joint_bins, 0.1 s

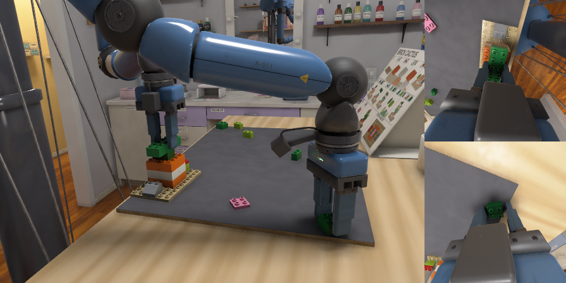R joints -6 33 44 0 -77 -16, 594 -161 29, 1 -1 -100, 38 -92 1, 46. L joints -49 -9 116 1 -107 -53, 259 -7 112, 0 0 -100, -98 22 0, 30. Torso joints 832. Base. Camera 497 -671 321, -18 94 -29, 98 18 -5

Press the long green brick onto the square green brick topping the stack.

128 129 127 128 128 128 31 128 128 128 128 128 128 123 128 128 128 128
